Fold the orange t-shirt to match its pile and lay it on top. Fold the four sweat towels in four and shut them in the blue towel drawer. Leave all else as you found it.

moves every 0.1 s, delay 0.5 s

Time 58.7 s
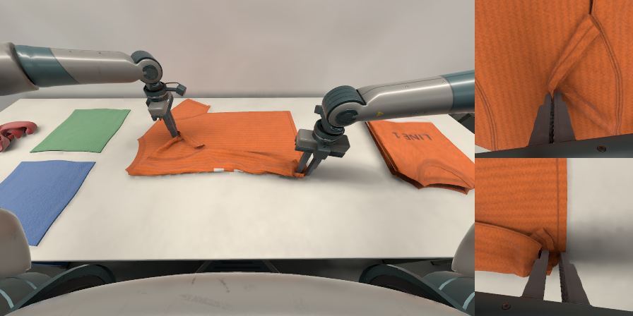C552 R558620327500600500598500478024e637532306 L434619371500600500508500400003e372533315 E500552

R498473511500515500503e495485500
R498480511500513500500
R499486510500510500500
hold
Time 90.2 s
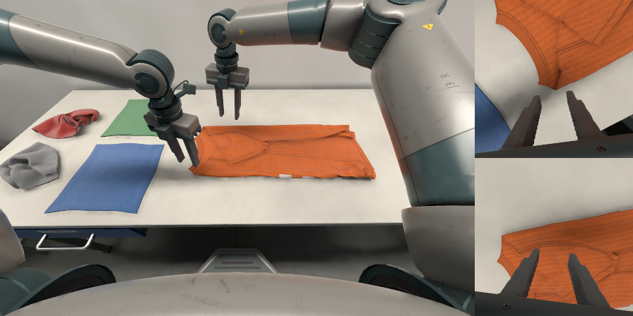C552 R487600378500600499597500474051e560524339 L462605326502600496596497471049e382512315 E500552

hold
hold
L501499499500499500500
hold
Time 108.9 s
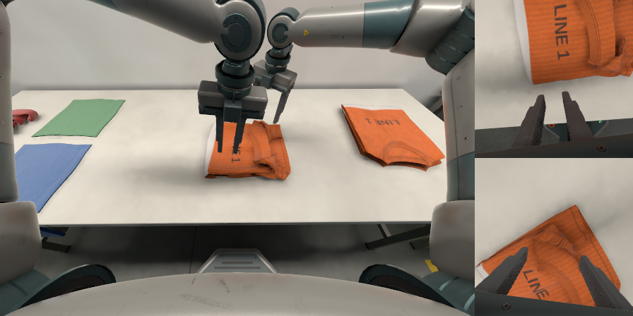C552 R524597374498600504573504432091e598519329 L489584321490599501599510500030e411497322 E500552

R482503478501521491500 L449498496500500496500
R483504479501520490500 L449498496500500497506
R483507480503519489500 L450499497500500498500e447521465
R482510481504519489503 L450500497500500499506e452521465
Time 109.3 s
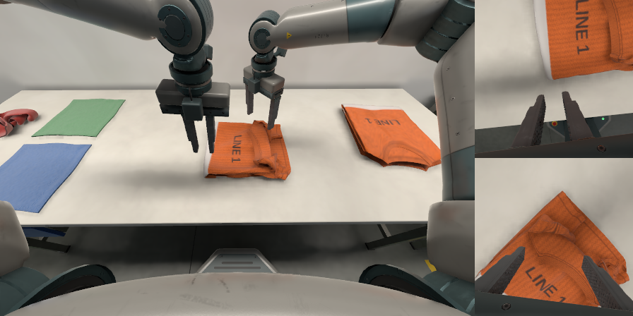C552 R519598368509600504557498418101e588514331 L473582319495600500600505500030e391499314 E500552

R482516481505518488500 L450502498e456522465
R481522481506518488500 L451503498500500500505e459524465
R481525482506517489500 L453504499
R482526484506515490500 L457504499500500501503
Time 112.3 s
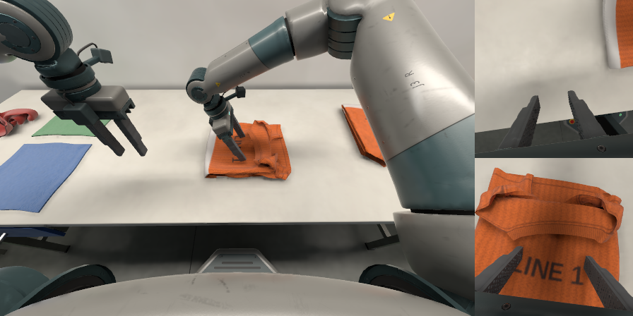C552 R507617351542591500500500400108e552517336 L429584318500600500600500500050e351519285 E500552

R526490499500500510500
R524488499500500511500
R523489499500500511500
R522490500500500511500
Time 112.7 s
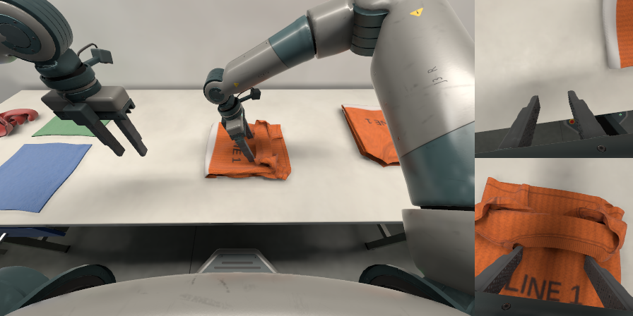C552 R516617352537593500501500400108e564515336 L429585318500600500600500500050e351519285 E500552

R521491500500500511500
R520492499500500511500
R519494499500500511500
R520496499500500511500e544506485
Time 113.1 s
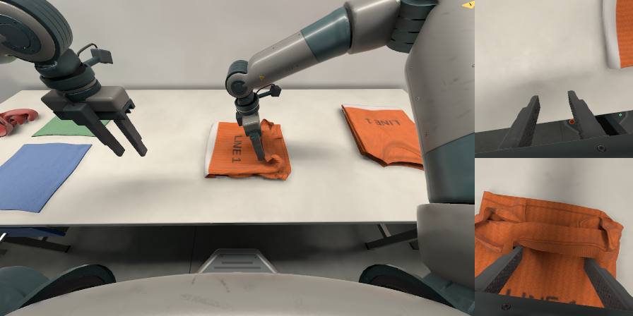C552 R523614352527596500501500400108e580513333 L429585318500600500600500500050e351519285 E500552

R522498499500500511500e544509484
R523500499500500511500e545511482
R525502499500500511500e546514481
R525504499499500511500e546517480
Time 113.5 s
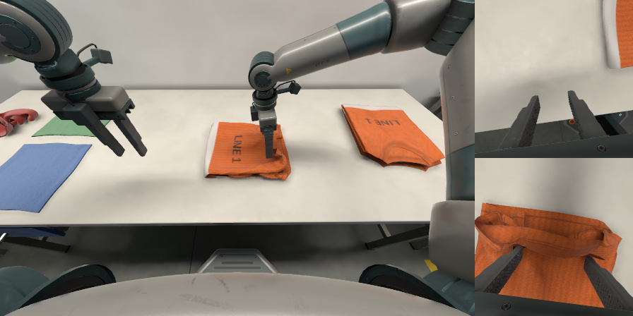C552 R529612352515599501501500400108e595513329 L429585318500600500600500500050e351520285 E500552

R526505499500500511500e546518478
R527506499500500511500e543519477 L501499499
R528507499500500510500
R529507499500501509500
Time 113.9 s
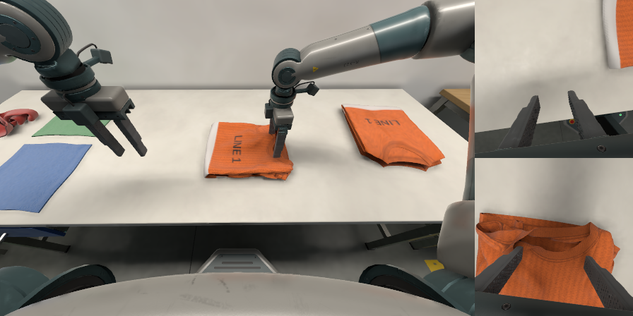C552 R536612352503600500501500400108e609516323 L429584318500600500600500500050e351520285 E500552

R529507499500501508500
R530507499500500507500
R530506499500500507500
R530503499500500506500
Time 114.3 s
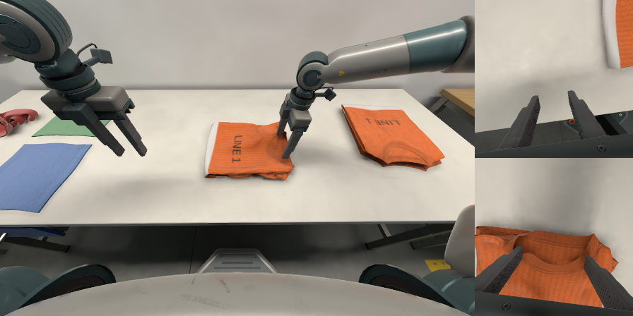C552 R544614352491600500501500400108e623521316 L429584318500600500600500500050e351520285 E500552

R530497499
R530490499500500502500
R526483500e514496482
R519479501500500499500
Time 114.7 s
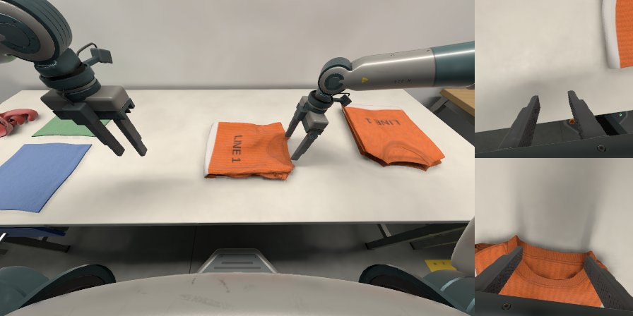C552 R553616352483599500501500400108e634527308 L429584318500600500600500500050e351519285 E500552

R512476503500500498500
R506474505500500497500
R502472505500500497500
R500470506500500496500
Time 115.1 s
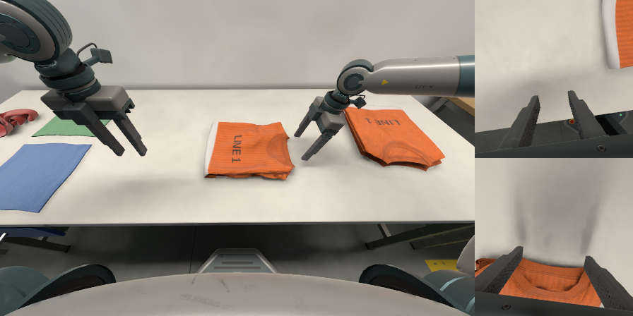C552 R562614352479598500501500400108e641530301 L429584318500600500600500500050e350519285 E500552

R498469506
R496470505500500497500 L500499499
R495473505500500497500
R495478504
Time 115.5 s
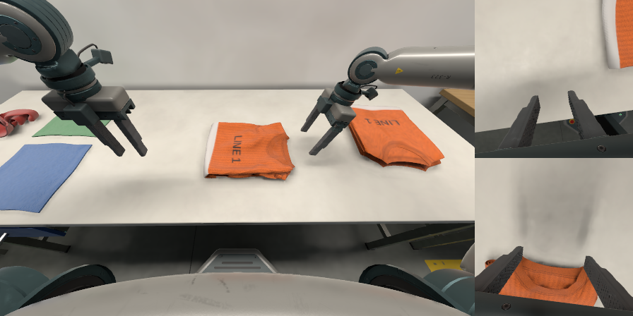C552 R565607353481598500501500400108e642526299 L429585318500600500600500500050e350520285 E500552

R496485502
hold
hold
hold
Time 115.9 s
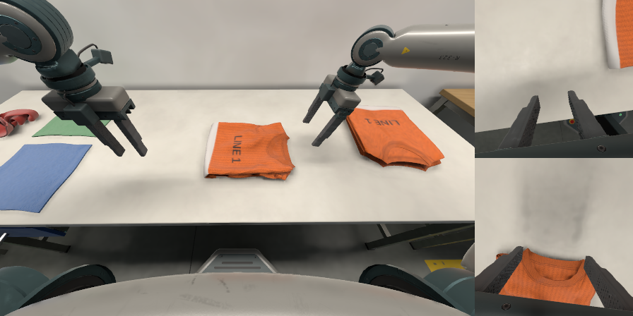C552 R564598355485599500501500400108e639522300 L429585318500600500600500500050e351520285 E500552

hold
hold
hold
R500500500
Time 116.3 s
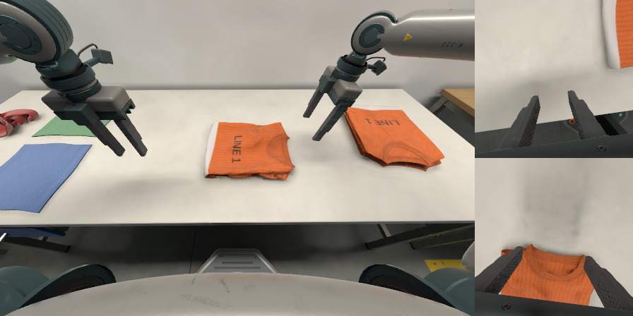C552 R563595356486599500501500400108e638520301 L429585318500600500600500500050e351520285 E500552

hold
hold
R500499499
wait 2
R493498503500497499497e490494508 L504501500500500499500
R486497508500493498491 L507503501
R476496514500488496500 L512506503500500498500
R468495518501484495490 L515508505500500497500
R461495522501481494500 L520510506500500497500
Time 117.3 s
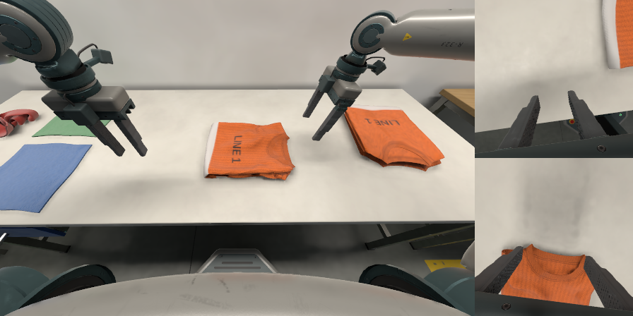C552 R563595356486599500501500400108e637520301 L429585318500600500600500500050e351520285 E500552

R457495524501478493491 L523511507500500496500
R453495524501477493500e442491540 L524512507500500496500
R452496523501476492491e440492537 L525512508500501496497
R451497522501476492500e438494534 L525512508501501496500e512500518
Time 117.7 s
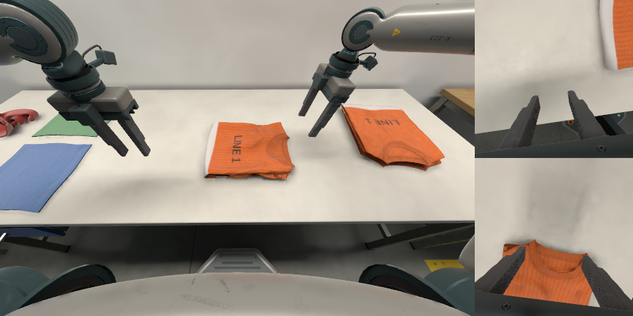C552 R557594360489599499511500401089e630517308 L431586319501600500600499500050e352520287 E500552

R451498521501476493490e438497531 L525512507501501496500e513501518
R451498519501476493500 L525512507501500495500e512501516
R451499517501476493497 L525512507500500495500e512503517
R451500515500475494500 L525512507500500496500e513505519
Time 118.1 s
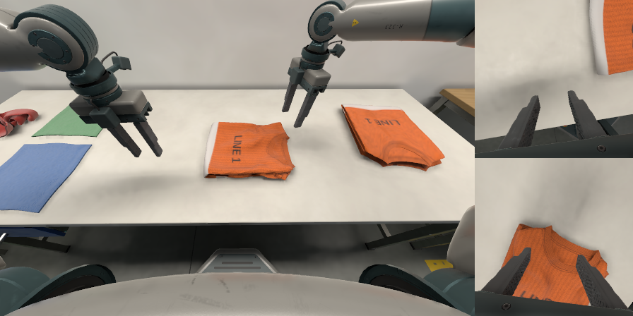C552 R544592367497600497534498406071e614514319 L439590321505600499600495500047e355520293 E500552

R450501514499475495500 L525512507500501496500e513506519
R451504512498475496500 L526512507500501496500
R450507511497476496495 L526512507500501496500
R450510509497476496500 L526512508501501496500
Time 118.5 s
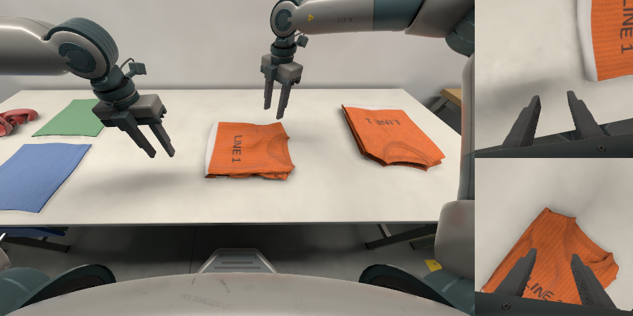C552 R528592374506600498557495418058e595512328 L446594324510600500600490499047e359520298 E500552

R450512508496476496500 L525512508501500496500
R450515506496475496500 L525512508500500495500
R450517505496475496495 L525512507500500495497
R450519503497475496500 L526512507500501495500
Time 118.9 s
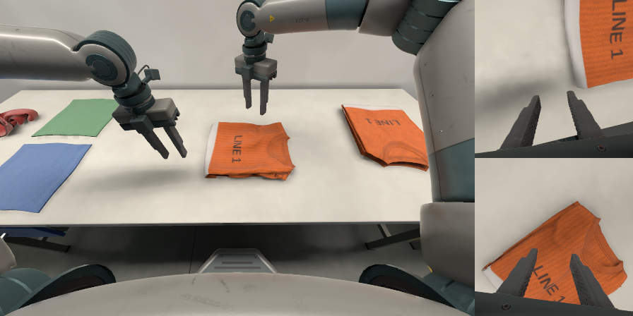C552 R513593378512599498576490436053e577515334 L454598327514599499599486498047e364521304 E500552

R450521502497476496500 L526512507500501496500
R453521501497477496500 L525511507501501496500
R456521500497479497496 L522510506
R463518499498482497500 L519509505500500497500
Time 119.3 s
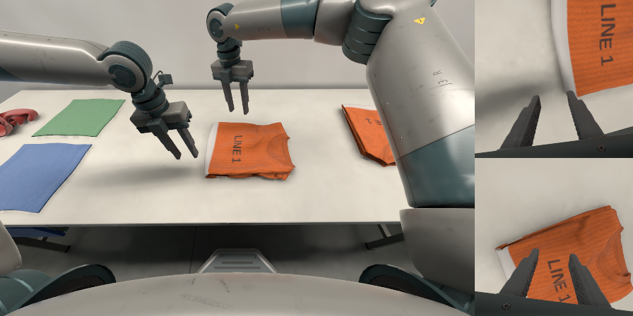C552 R497598381517598497590483459048e557521338 L462602329518598499598482498044e368524309 E500552

R471514498498486498500 L515507504e509504509
R482508498499490499500 L510504502500500498500
R491504498
hold
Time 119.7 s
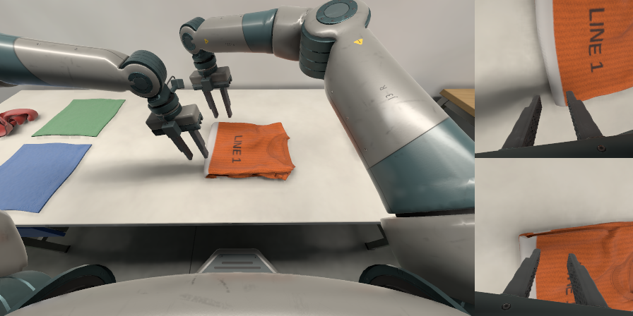C552 R482604382522598498596478484044e539528337 L469606332522598499597478497044e373527314 E500552

L502499499
hold
hold
hold
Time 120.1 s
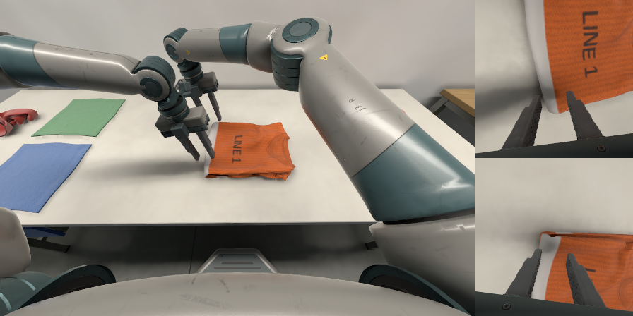C552 R474608381524597499597476497044e529532336 L473608333524597499597476497044e375527316 E500552

hold
R502498499
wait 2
R501502499 L501502499
R500506499 L502506499
R499513498 L502513499
R499518498 L502518499
R499521499 L502521499
R500522499 L502522499
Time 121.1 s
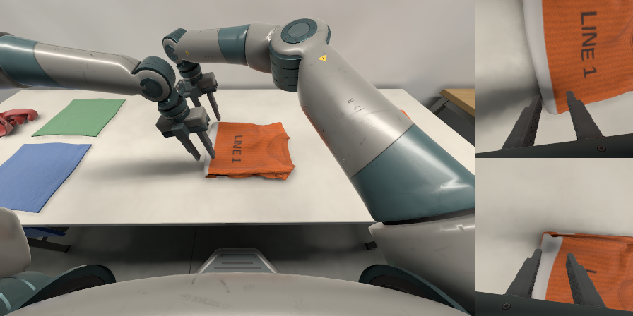C552 R474608382524597499597476498044e529532336 L473608333524597499597476497044e375527316 E500552

R500523499 L501523499
R500522499 L501523499
R501519499 L501519499
R501515498 L501515499
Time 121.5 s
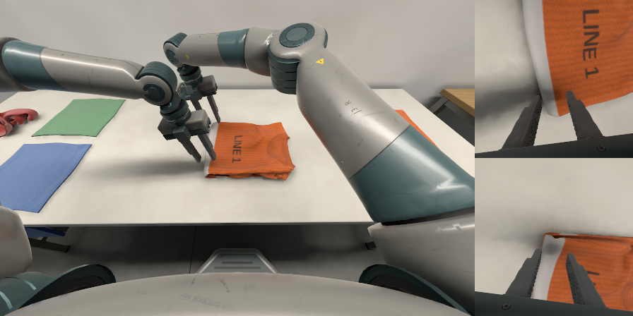C552 R474612381524597499597476497044e529535336 L473612333524597499597476497044e376530318 E500552

hold
R501504499
R501502499
hold
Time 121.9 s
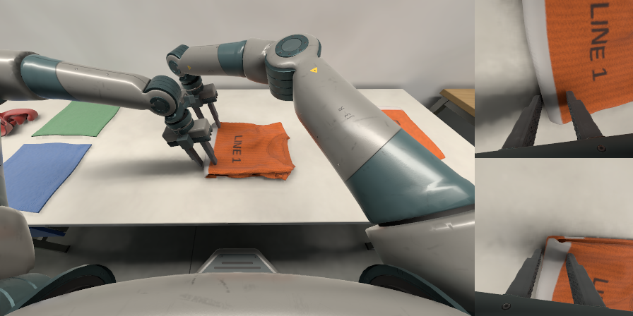C552 R473619382524597499597476498044e528540337 L474619333524597499597476497044e376535319 E500552

hold
R502502500500500498496 L502501500500500499496
R503502500500500497492 L503501500500500498491
R504502500500500496500 L504501500500500497500
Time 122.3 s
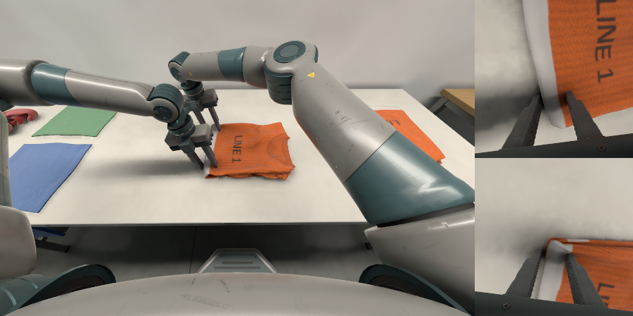C552 R473622382524597499597476497044e528541337 L474622333524597499597476497044e376536320 E500552

R505502500500500496493 L504500500500500496494
R506502500500500496500 L505501500500500496500
R506501499500500496497 L505500500500500496496e495503497
R507501499500501496500 L505500500500500496500
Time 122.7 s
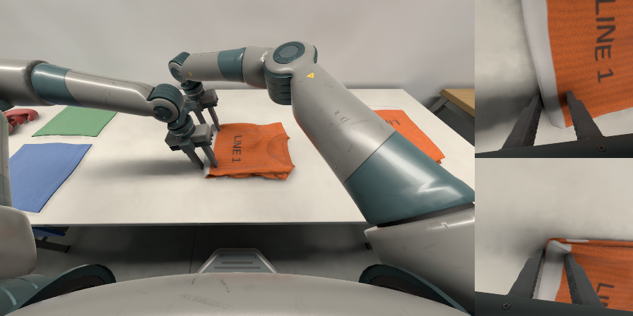C552 R473622382525597499597475498035e527541337 L474622333525597499597475497035e376537320 E500552

R507501499500500496494 L505500499500500496495
R507501499500500496500 L505500499500500496500
R506501499500500496495 L505500499500500496495
R506501499500500496500 L505500499
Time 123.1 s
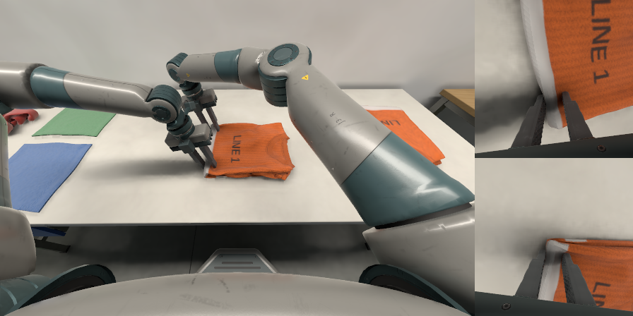C552 R474622382529596499596471498026e525542336 L475622333529596499596471497026e375538319 E500552

R506500499500500496491 L504500499500500497491
R506500499500500496491 L504499499500500496491
R505501499500500496495 L504501499500500496495
L503501499500500497495
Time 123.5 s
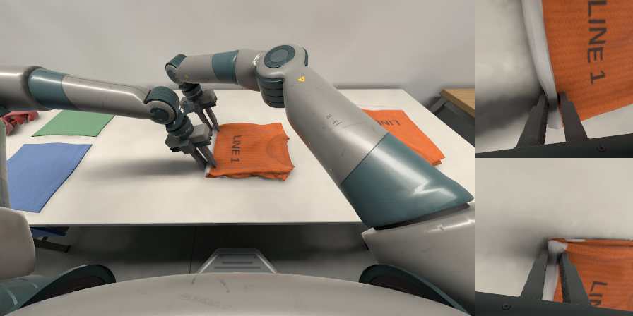C552 R476623382532595499595468498017e524542336 L476622333533594499594467497017e373539318 E500552

hold
hold
hold
R504494499500499501500 L503494499500498502500
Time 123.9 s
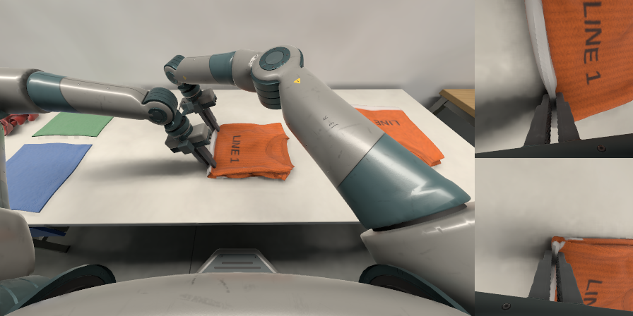C552 R477622382536593499593464497007e521543335 L477622334537593499593463497007e372540317 E500552

R505485499500497503500 L504484499500497503500
R508474499500498505500e521475504 L506473499500497505500
R510464498500499506500e525470504 L508464499500499506500
R512455498500501507500 L510456498500501507500
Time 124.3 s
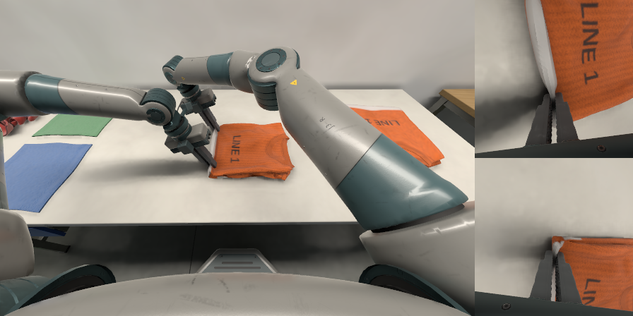C552 R477622382538593499593462498007e520543335 L477622334538592499592462497007e371541316 E500552

R514450497500501507500 L512451497500501507500
R515448498500501507500 L514448498500501508500e526458507
R516447498500501507500 L515447498500501508500e528457506
R516447498500501507500 L515447498500501507500e529458504
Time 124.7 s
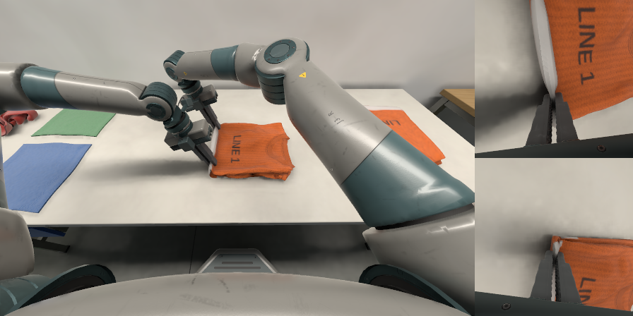C552 R479616382534594500594466499006e526536335 L479616333535594500594465499007e374535317 E500552

R517447498500501507500 L516447497500501507500
R517448497500501507500 L515448497500501507500
R518448498500501507500 L515448497500501507500
R518448498500502507500 L515448497500501507500
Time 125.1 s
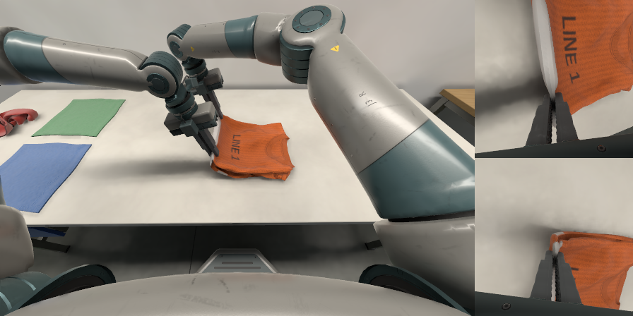C552 R483601381527596500596473499006e536526336 L482600333527596500596473498007e381523319 E500552

R519448497500502506500 L516448497500502506500
R520447496500503506500 L515447497500503506500e529467496
R521446496500504506500 L515447496500504506500
R522447495500505506500 L514447495500505506500
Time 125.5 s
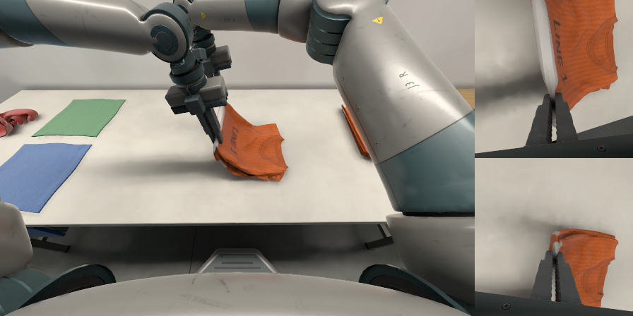C552 R488585381520598500598480497006e546516335 L486584333520598500598480497007e390511320 E500552

R522448495500506506500 L513449495501506506500
R521451494500507506500e521478488 L510452495501507506500
R520455494501507505500 L507455495501507506500
R518460493501508505500 L504460495501508506500
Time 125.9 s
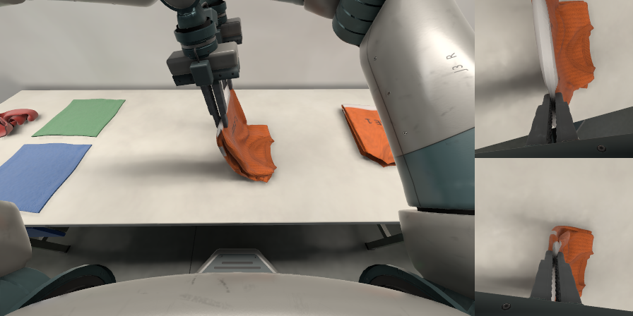C552 R493569381513599500599487495006e555508333 L491568332513599499599487495007e398500319 E500552

R517465492501509505500 L501465494501510505500
R517470490501512505500 L497470494501512505500
R518473489501515504500 L493473494501515505500e507490495
R520475486501519504500 L490476495501518505500e503493496
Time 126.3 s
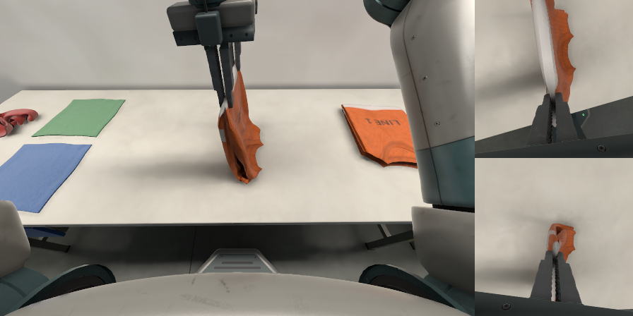C552 R500553379506600499599494488006e562501329 L494553331507600499599493488007e406492316 E500552

R521476483501521504500 L488476495502521504500e501495496
R522478481501523504500 L486478496502523504500e498499498
R522480479501524504500 L485480497502525504500e496502500
R521482478502525503500 L484483499502525504500e495504501
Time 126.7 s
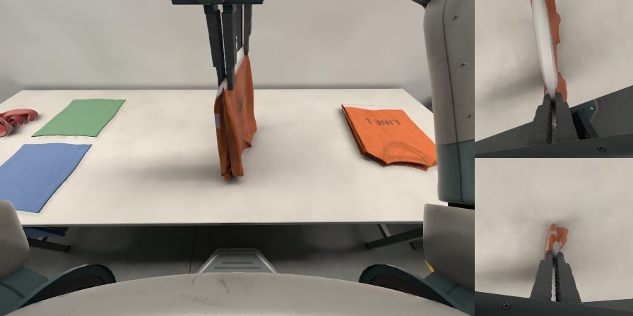C552 R505543377501600500597499476006e569496326 L493543330502600500597498476007e410487315 E500552

R520484477502526503500 L484485501502525504500e494504501
R519487476502525502500 L484488502502525503500e492500497
R517489476501524502500 L485489503502524503500e491496493
R514491476501523502500 L487491503502523503500e491496493
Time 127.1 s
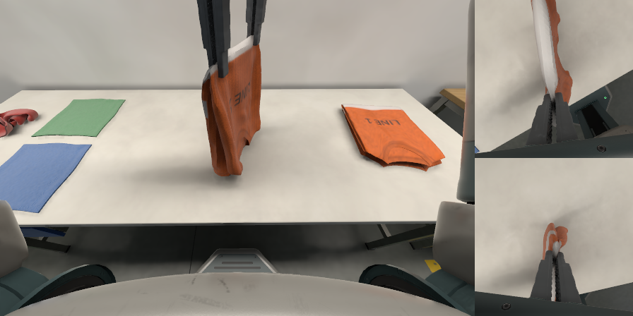C552 R511536372497600502589503454006e579491321 L489536329498600502589503454007e409486313 E500552

R513493476501522502500 L488492504502522502500e491495492
R512493477502522502500 L488493505502522502500e491495492
R511494476502522501500 L489494506502522502500e491497493
R509494475502522501500 L490494506502522502500e491497493
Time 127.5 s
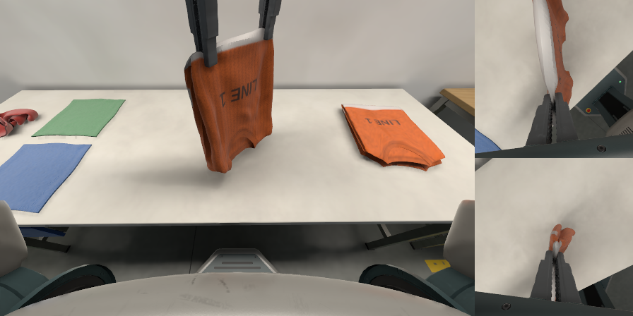C552 R517532365495600505573507433006e588486315 L484532330495600505573507432007e407486312 E500552

R508494475502522501500 L491495507502522501500e492497493
R508495475501522501500 L492495508502522501500e492499495
R507495474501522501500 L493495509502522501500
R506496474501522501500 L495496510502522501500
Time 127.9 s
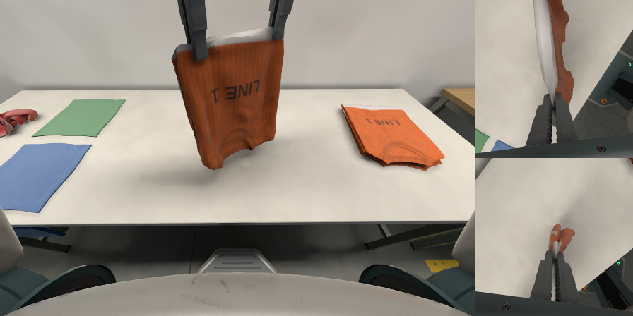C552 R521530358495600508555510417006e595483309 L481530332495600508555509417007e404484309 E500552

R505496474502522501500 L495496510502522500500
R504497476502521500500 L496497510502521500500
R502498477501519500500 L497498509502519500500e495505502
R501498480501516500500 L498498507501516500500e496500498
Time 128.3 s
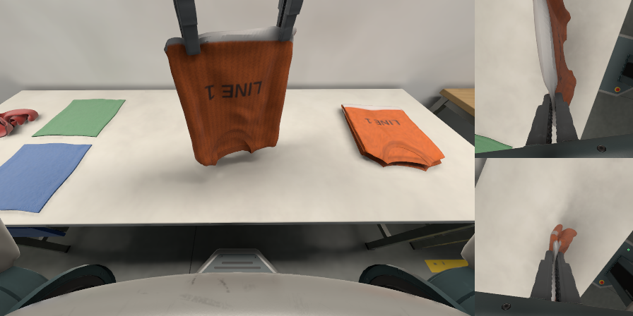C552 R524529351496599511534512407006e599479303 L478529334496599511534512407007e401483308 E500552

R501499484500513500500 L499498506501513500500e497496495
hold
hold
R500499497
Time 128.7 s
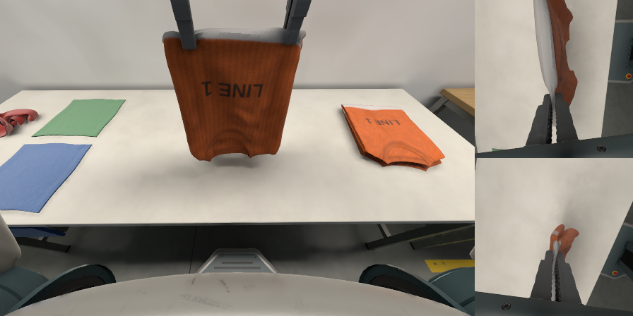C552 R525528344498599514512514402006e601475296 L477528338499599513512513402007e399486309 E500552

R500499498500501500500
hold
hold
hold
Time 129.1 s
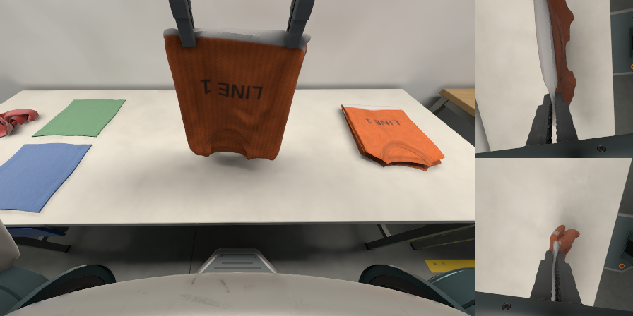C552 R525528340500599514501514401006e601473294 L477528340500599514501514401007e399485308 E500552

hold
L499499499
R499499499
hold
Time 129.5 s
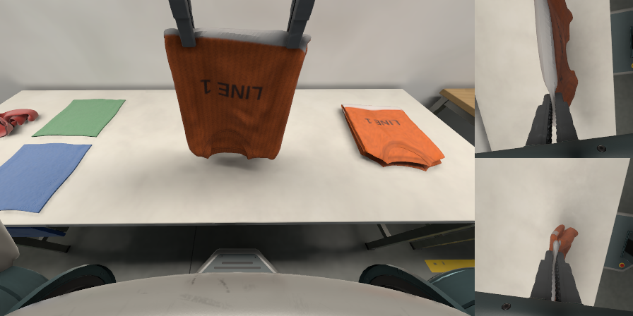C552 R525528340500599514501514401006e601473294 L477528340500599514501514401007e398485308 E500552

hold
hold
hold
hold
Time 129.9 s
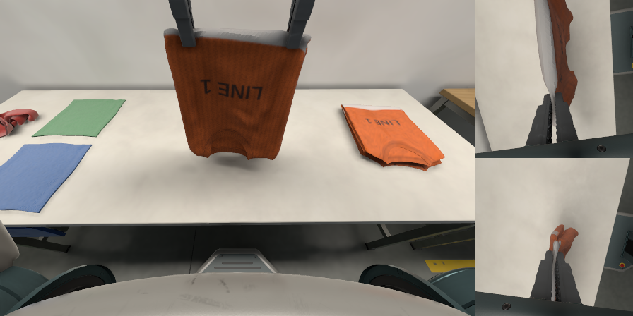C552 R525528340500599514501514401006e601472294 L477528340500599514501514401007e398485308 E500552

hold
hold
hold
L500499498
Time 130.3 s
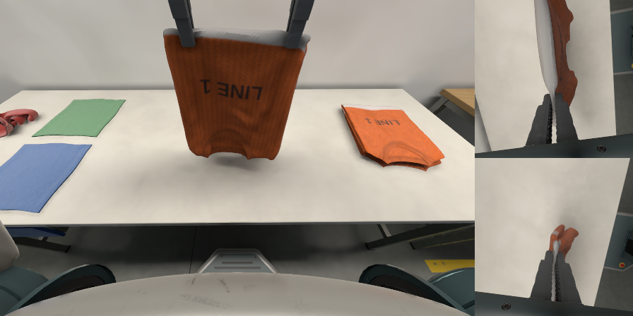C552 R525528340500599514501514401006e601472294 L476528340500599514501514401007e398485308 E500552

hold
B500498500
B501492499
B503483498
R503499499 B504475498
B505468497
B506461496
B507454496
B507448496
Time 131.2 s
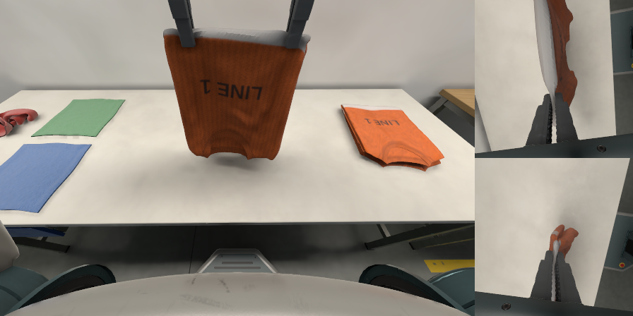C552 R525528340500599514501514401006e603472294 L477528339501599514501514401007e401485308 E500552

L501499499 B508442495
B509437494
B510433493
B510430493
